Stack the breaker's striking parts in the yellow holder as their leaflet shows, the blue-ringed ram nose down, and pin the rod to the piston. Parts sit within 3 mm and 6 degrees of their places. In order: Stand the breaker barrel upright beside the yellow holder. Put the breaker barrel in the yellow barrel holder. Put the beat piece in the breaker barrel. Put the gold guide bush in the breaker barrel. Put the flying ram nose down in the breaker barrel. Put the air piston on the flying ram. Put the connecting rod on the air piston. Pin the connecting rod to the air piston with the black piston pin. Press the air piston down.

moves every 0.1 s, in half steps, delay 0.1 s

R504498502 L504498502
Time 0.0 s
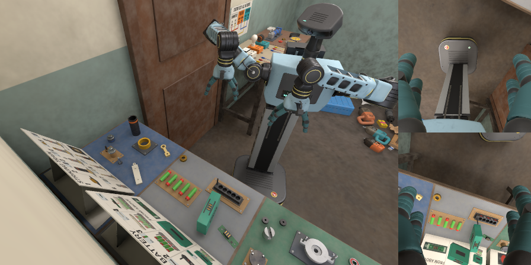C544 R528626445500600500596500472112t519434631i519566631m481566631r481434631e523587520 L590634403501600500404501528112t519566631i519434631m481434631r481566631e664598403

R504496502 L504496502
R504486502e500488498 L504486502e498488500
R502474502e500474498 L502474500e498476500
R502460502e498458498 L502460500e498460500
R504448502e498448498 L504448502e498450500
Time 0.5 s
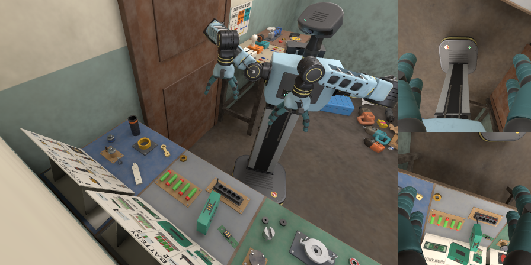C544 R528624445500600500596500472112t519434631i519566631m481566631r481434631e523583520 L590631403501600500404501528112t519566631i519434631m481434631r481566631e664595403

R504434501e501440496 L504436502e498440502
R504430501e502438496 L504430502e498438504
R504434501e502440496 L504434501e498440504
R504440502e500444498 L502440502e498446502
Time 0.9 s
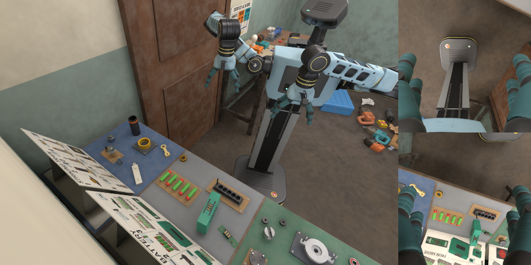C544 R528613445500600500596500472112t519434631i519566631m481566631r481434631e524573519 L590621403501600500404501528112t519566631i519434631m481434631r481566631e664585404

R502444502e500446500 L502444502e498446500
R502444502e498446500 L502444502e498446500
R502444502e498444498 L504444501e500444500
R504442502e500444498 L504444501e500444500
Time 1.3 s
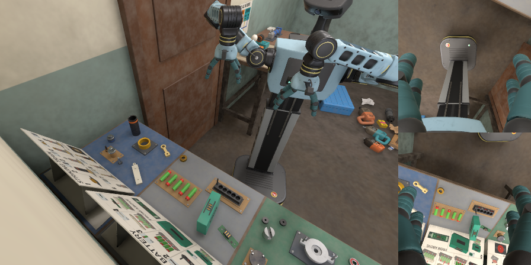C544 R528604445500600500596500472112t519434631i519566631m481566631r481434631e523564519 L590611403501600500404501528112t519566631i519434631m481434631r481566631e664575404

R504442502e500444498 L504444501e498446500
R504444501e500444498 L504446502e498446500
R504444501e498444498 L504444502e498446500
R504442502e500444498 L504442502e498444500
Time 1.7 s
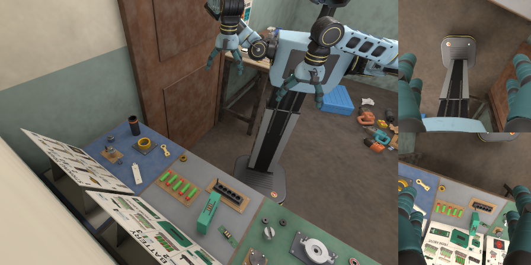C544 R528595445500600500596500472112t519434631i519566631m481566631r481434631e524555519 L590602403501600500404501528112t519566631i519434631m481434631r481566631e664566404

R504444502e498446498 L504444502e498446500
R504446502e500446498 L504446502e498446500
R504448502e498448498 L504450502e498448500
R504456502e496450499 L504456501e500452498
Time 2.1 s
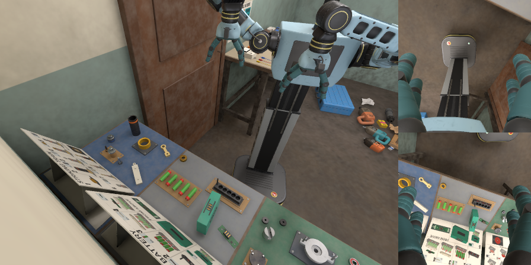C544 R528586445500600500596500472112t519434631i519566631m481566631r481434631e524546519 L590593403501600500404501528112t519566631i519434631m481434631r481566631e664557404

R504466502e496460499 L504466501e500462498
hold
hold
hold
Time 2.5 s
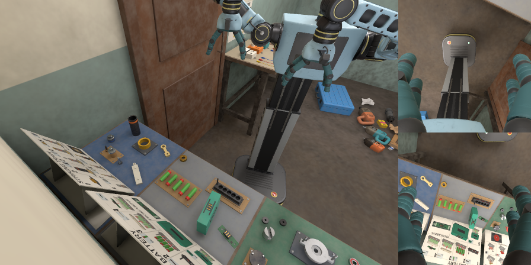C544 R528581445500600500596500472112t519434631i519566631m481566631r481434631e523541520 L590588403501600500404501528112t519566631i519434631m481434631r481566631e664552403

hold
R502498500
R496504499498494500500
R487512494496482498500
R475526489493468493500e467544494
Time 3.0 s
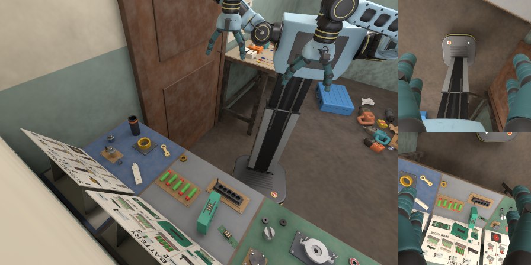C544 R527581444501600499597499475112t519434631i519566631m481566631r481434631e522542520 L590588403501600500404501528112t519566631i519434631m481434631r481566631e664552403

R466544479489454491500e451570488
R461564471485438490500e442594482
R461582459481424489500e439614472
R471600446479412489500e441632456
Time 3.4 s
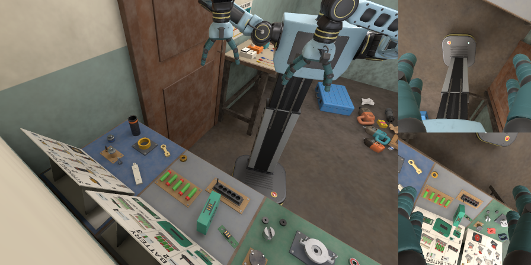C544 R520591440509599494599492507112t519434631i519566631m481566631r481434631e513556517 L590588403500600500404501528112t519566631i519434631m481434631r481566631e664552403

R487616432477400491500e447648441
R511628417474390495500e459658424
R534634406472384498500e477660410
R562636395469380502500
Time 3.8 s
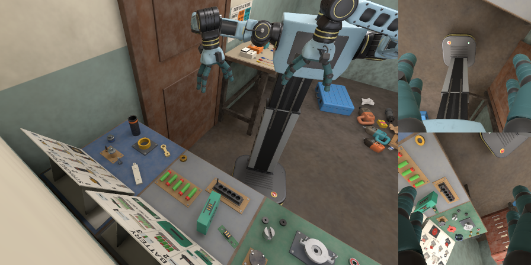C544 R520611427520597489577492563112t519434631i519566631m481566631r481434631e506581506 L590588403501600500404501528112t519566631i519434631m481434631r481566631e665552403

R582636394471382506500
R596636400478390513500e533632383
R600636412489402521500e549618383
R596630428498416530500e559600389
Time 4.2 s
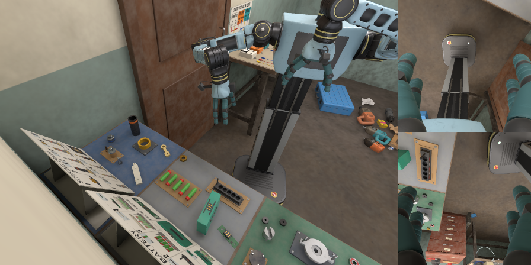C544 R533635410522597491523503597112t519434631i519566631m481566631r481434631e510604487 L590588402501600500404501528112t519566631i519434631m481434631r481566631e665552403

R590614443504430535500e564580399
R580590456504442535500e559560415
R569566467504454531500e551544434
R551542478501468522500e538528453
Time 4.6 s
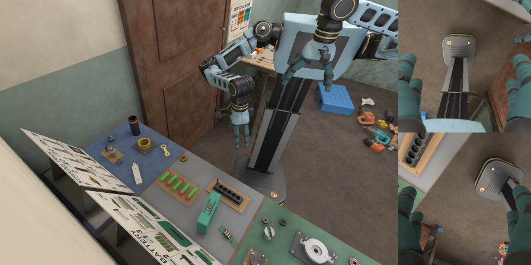C544 R546652401506600500486501599112t519434631i519566631m481566631r481434631e520615472 L590588402501600500404501528112t519566631i519434631m481434631r481566631e664552403

R532522490500482514500e524516473
hold
hold
hold
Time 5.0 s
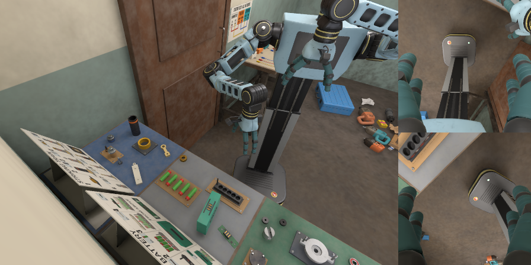C544 R549655400500600500478500598112t519434631i519566631m481566631r481434631e522617469 L590588403501600500404501528112t519566631i519434631m481434631r481566631e664552403

R502498500
hold
hold
B503498496
B509495488
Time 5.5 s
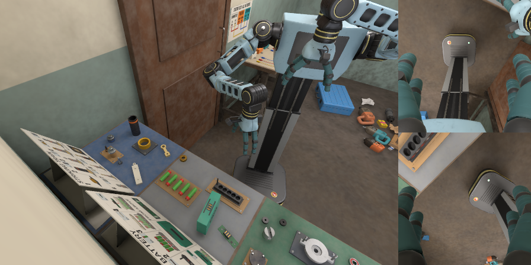C544 R549654400500600500478500598112t519434631i519566631m481566631r481434631e522617469 L590588403501600500404501528112t519566631i519434631m481434631r481566631e664552403

B517491479
B523486471
L492502497 B529482464
B534479457
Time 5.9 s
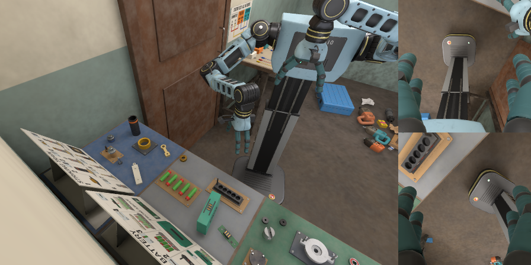C544 R537654400500600500485500599112t519434631i519566631m481566631r481434631e513617471 L578588400500600500406500535112t519566631i519434631m481434631r481566631e648552394

B539476450
B543473444
B547471440
B550469436
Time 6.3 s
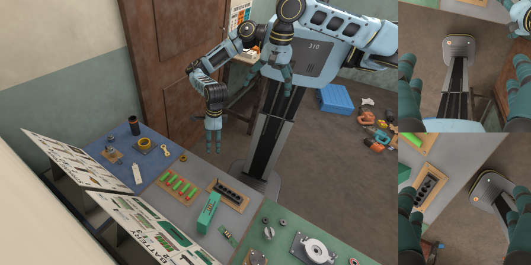C544 R508654403500600500500500600112t519434631i519566631m481566631r481434631e494617478 L549588397500600500412500548112t519566631i519434631m481434631r481566631e616552380

B552467434
R500500502 B553466432
B553466432
B552467432
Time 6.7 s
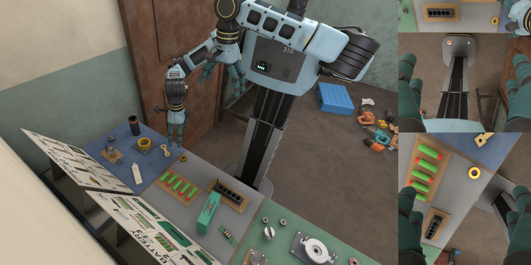C544 R472655413500600500520500598112t519434631i519566631m481566631r481434631e473617489 L510588399501600500424500565112t519566631i519434631m481434631r481566631e573552369

B550468434
B548469437
B546471442
B542474446
